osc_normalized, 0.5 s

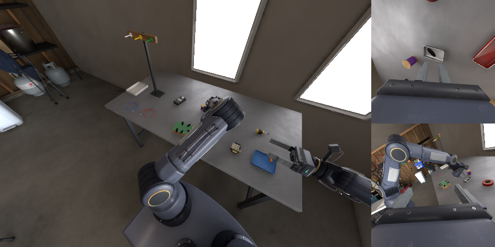R 448 -85 282, -3 100 -7, 93 0 -36, 110. L 647 315 62, 33 31 -89, -84 -34 -43, 25. Camera 35 46 736, 51 39 -77, 61 -79 0

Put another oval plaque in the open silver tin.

[-0.002, -0.001, 0.001, 0.000, 0.000, 0.000, -1.00, -0.680, 0.187, 0.183, 0.004, -0.219, -0.054, 0.50]
